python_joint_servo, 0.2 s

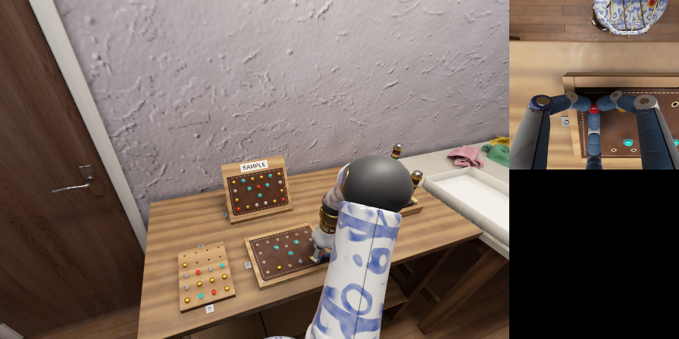R joints 41 32 6 112 -6 37 -90, 407 -251 21, -1 0 -100, 52 86 0, 11, tips 0 -14 131, 12 6 131, -11 7 131. Torso joints 537. Base. Camera 24 123 729, 78 -26 -57, -32 -95 0
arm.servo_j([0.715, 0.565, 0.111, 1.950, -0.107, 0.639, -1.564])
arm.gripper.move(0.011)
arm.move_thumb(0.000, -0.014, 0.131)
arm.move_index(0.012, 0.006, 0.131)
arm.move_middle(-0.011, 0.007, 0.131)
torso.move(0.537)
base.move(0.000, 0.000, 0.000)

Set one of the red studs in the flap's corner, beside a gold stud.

arm.servo_j([0.714, 0.568, 0.110, 1.953, -0.108, 0.632, -1.564])
arm.gripper.move(0.000)
arm.move_thumb(0.000, -0.007, 0.128)
arm.move_index(0.003, 0.002, 0.125)
arm.move_middle(-0.003, 0.001, 0.125)
